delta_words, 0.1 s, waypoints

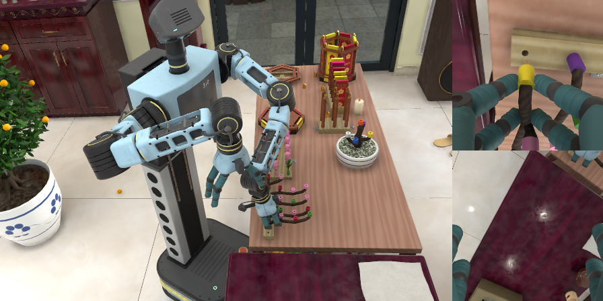R -48 732 725, 0 100 0, 89 0 45, 112, tips 19 -66 131, 19 66 131, -19 66 131, -19 -66 131. L 63 1120 928, 27 96 1, -1 -1 100, 8, tips 19 11 130, 19 -14 131, -19 -11 131, -19 9 130. Base. Camera 1197, -6 64 77, 100 9 0

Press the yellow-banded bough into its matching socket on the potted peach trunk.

R right 1 away 1 tipaway 0r500500500 L right 48 up 67 away 38 ccw 1 close 8t500480489i500532480m500532480r500473483 B500500500
